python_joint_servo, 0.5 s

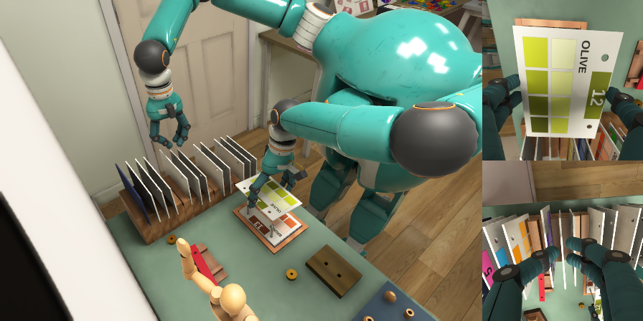R joints 116 74 -108 97 -69 73 40, 492 -293 971, -3 1 -100, -100 1 3, 7, tips 0 -13 145, 12 12 146, -12 12 146. L joints 113 28 -97 111 -95 67 107, 359 -47 882, 14 -1 -99, 99 -2 14, 101, tips 0 61 145, 12 -57 146, -12 -57 146. Torso joints 464. Base. Camera 728 307 1472, -45 -58 -68, -78 62 -1
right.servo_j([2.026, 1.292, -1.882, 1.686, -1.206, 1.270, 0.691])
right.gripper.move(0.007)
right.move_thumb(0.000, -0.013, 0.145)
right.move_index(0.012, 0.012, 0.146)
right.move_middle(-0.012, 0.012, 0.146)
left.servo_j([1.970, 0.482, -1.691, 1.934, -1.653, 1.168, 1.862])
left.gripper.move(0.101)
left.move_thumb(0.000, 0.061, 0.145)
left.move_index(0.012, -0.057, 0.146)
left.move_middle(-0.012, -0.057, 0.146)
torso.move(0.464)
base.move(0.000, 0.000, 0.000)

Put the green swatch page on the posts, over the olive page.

right.servo_j([1.983, 1.294, -1.894, 1.712, -1.260, 1.204, 0.709])
right.move_middle(-0.012, 0.011, 0.146)
left.servo_j([1.876, 0.460, -1.706, 1.841, -1.577, 1.151, 1.766])
left.gripper.move(0.087)
left.move_thumb(0.000, 0.056, 0.146)
left.move_index(0.012, -0.052, 0.147)
left.move_middle(-0.012, -0.052, 0.147)
